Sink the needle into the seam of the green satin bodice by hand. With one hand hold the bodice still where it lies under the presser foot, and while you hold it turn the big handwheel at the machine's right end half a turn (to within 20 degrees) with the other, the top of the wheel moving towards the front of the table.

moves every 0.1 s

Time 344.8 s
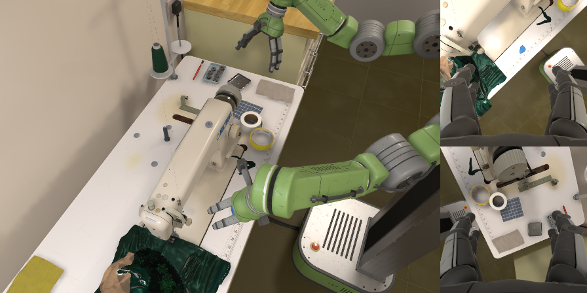C554 R532672474473595484427490568126t518426647i518574647m482574647r482426647e614647460 L514672332485594531593503536126t518574647i518426647m482426647r482574647e591636341

R502499500 L502499500t500499500i500501500m500501500r500499500
R501500501503497501500t500506500i500494500m500494500r500506500 L501501500499501501500t500494500i500506500m500506500r500494500
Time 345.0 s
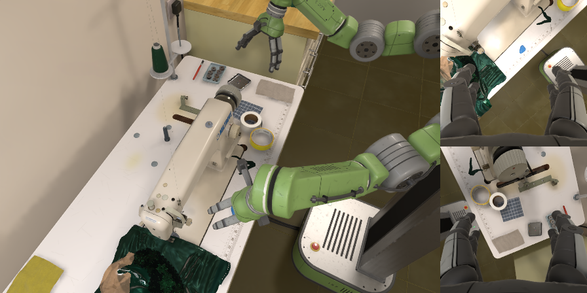C554 R532672473473595484427490568126t518426647i518573647m482573647r482427647e614647460 L514672332485594531593503536126t518573647i518427647m482427647r482573647e591636341

R499500501507493503500t500512500i500489500m500489500r500511500 L499503499498503502500t500488500i500512500m500512500r500488500
R496500500515486504500t500505501i500494502m500494502r500506502e500501497 L497507498497506504500t500489500i500511500m500511500r500489500e498511500
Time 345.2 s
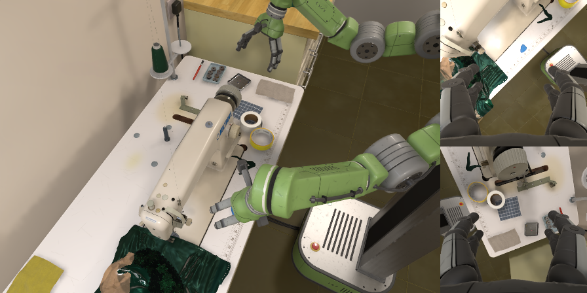C554 R531672474471595489423484562114t518435647i518565647m482565647r482435647e615648459 L513673332484594530594505533113t518565647i518435647m482435647r482565647e591637341

R493501499525478506500t500513503i500479504m500479504r500521504e499500493 L495512496494509506500t500491500i500511500m500511500r500489500e498515501
R490501498532473506500t500500499i500498499m500498499r500502499e505509479 L493517494492512507500t500494500i500511500m500511500r500489500e500509501
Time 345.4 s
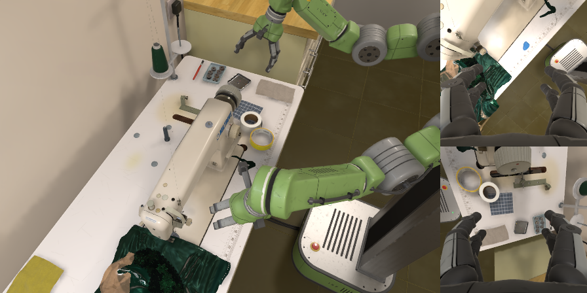C554 R529673474468595502414471543101t518440649i518557650m482557650r482443650e615648456 L511676331482595526596511526102t518559647i518441647m482441647r482559647e591640341

R489499499535470506500i500502497m500502497r500498497 L492518492492513507500t500495500i500511500m500511500r500489500
R490498500536470504500t500497498i500506497m500506497r500494497 L492518492492514508500t500495500i500511500m500511500r500489500
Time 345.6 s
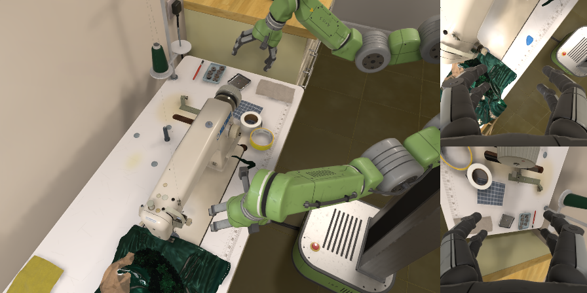C554 R527672474464592514410462522106t518437647i518559648m482559648r482441648e617651452 L510679329481595524597515518094t518557647i518447647m482447647r482553647e591641342

R491499502537471502500t500507501i500490501m500490501r500510501 L492519492491514508500t500493500i500511500m500511500r500489500
R493500504538472500500t500521502i500471501m500471501r500529501e508508489 L493520492490513507500t500492500i500511500m500511500r500489500e500515502
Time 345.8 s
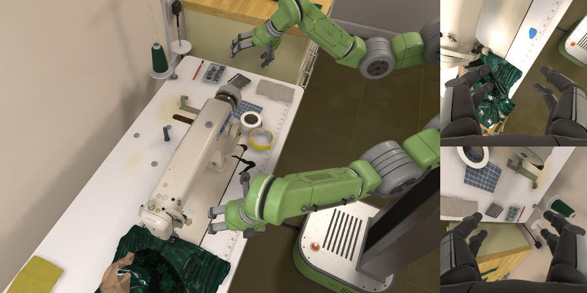C554 R525672475458586530409458492105t518439647i518559647m482559647r482441647e619654448 L508683327478595520597521507084t518553647i518453647m482453647r482547647e591643342

R495501505539473499500t500500499i500502499m500502499r500497499 L492520492490513506500t500492500i500512500m500511500r500489500
R497501505539474499500i500512498m500512498r500488498 L492519492490513506500t500492500i500512500m500512500r500488500
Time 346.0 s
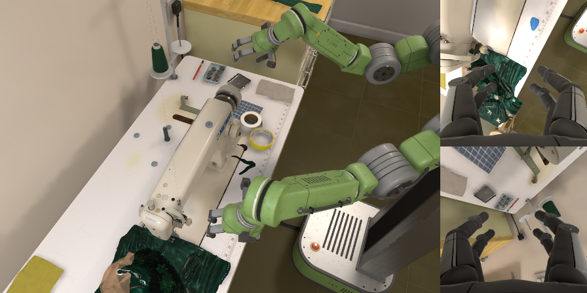C554 R523672477450573546415469457088t518446648i518550648m482550648r482450648e623656445 L505689325475596515596526493068t518546647i518462647m482462647r482538647e591646342

R498502506540475499500t500489498 L491520491490514506500t500491500i500505500m500505500r500495500
R498501506541476499500 L492520490490514506500t500491500i500505500m500505500r500495500
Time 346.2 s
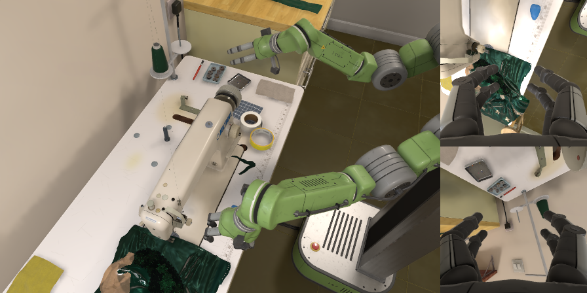C554 R522672478441559555425486436105t518439646i518560647m482560647r482440647e629661443 L503693323472596511594529481059t518541647i518466647m482466647r482534647e591648343

R499503504541476499500 L492520490490513506500t500489500m500503500r500497500
R498503502541476498500 L492520491490513505500t500497499i500508498m500508498r500492498
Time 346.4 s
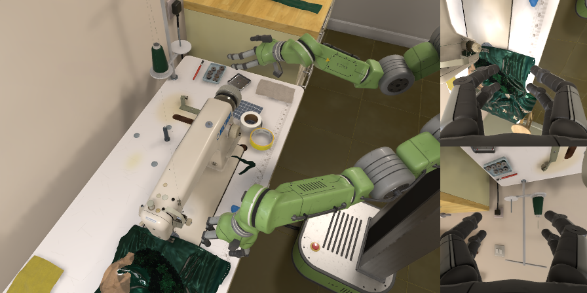C554 R521672479432543559437508423107t518439646i518561647m482561647r482439647e636665442 L501698320470595507590531471050t518534647i518468647m482468647r482532647e592650343

R497503501541476499500 L491520492489513505500t500488497i500521494m500522494r500478494
R496504499540475499500 L491521492489513505500t500497500i500502500m500503500r500497500
